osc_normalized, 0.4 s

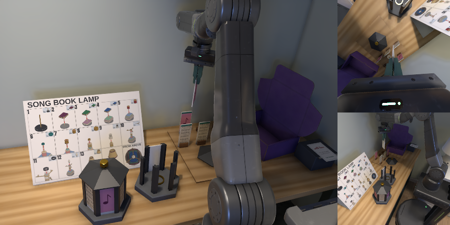R 629 -146 1141, 2 0 -100, 58 81 1, 2. Base. Camera -328 352 1633, 79 -33 -52, -34 -94 8

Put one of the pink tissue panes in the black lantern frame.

[-0.341, 0.351, 0.169, -0.003, 0.014, 0.456, 0.91, 0.000, 0.000, 0.000]
